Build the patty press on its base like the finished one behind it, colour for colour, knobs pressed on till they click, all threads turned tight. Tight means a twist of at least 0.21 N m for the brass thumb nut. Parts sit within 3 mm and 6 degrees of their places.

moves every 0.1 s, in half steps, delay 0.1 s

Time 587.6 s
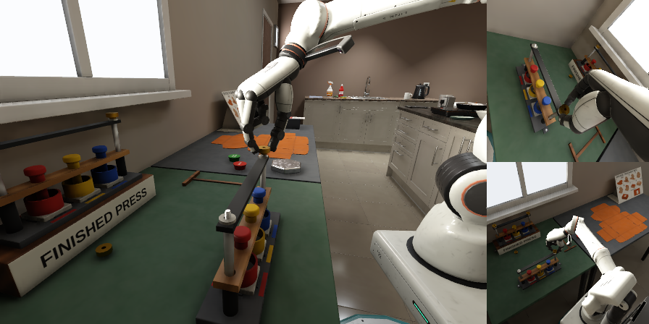C519 R512533381500600501410500457011t522544676i522590677m509564589r486561580l469559572e630461350

Rt500499500i500501500m500500502r500499502l500499502
Rt499495500i500505500m500499504r500499503l501499503
Rt495497500i505504500m500499504r500499503l501499503
Rt488501500i512500500m500500504r500500503
Rt483507500i517494500m500500503l500500502
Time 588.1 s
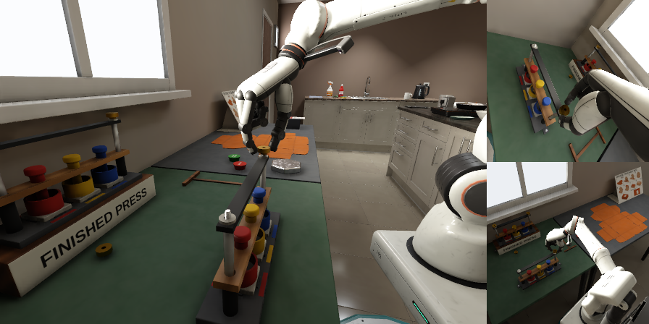C519 R512533381500600501410500457017t518540676i525594677m509563593r486559583l469558576e630461350

Rt484509500i515491500r500500502
Rt492509500i508491500m500500502r500499502l501500502
Rt501509500i500491499
Rt507510499i495491498m500500502
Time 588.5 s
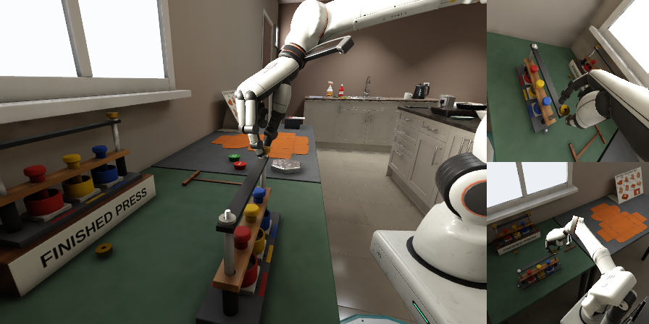C519 R512533381500600501410500457003t501550676i542585677m509563596r486559586l469558578e630461350

Rt508506499i494493498r500500501l500500501
Rt508505499i495495498
Rt508504499i495496498r500500501
Rt510503499i494496498
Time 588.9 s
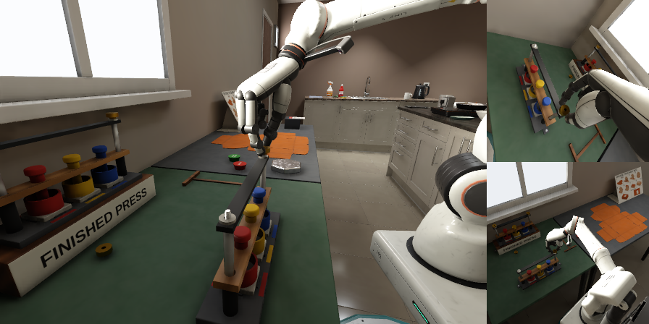C519 R512534381499600501410500457000t504552676i538583677m509563598r486559587l469558579e630461350

Rt512503499i493497498m500500501
Rt513504499i492496498l501500501
Rt513505498i491495497r500500501
Rt512506498i492494498
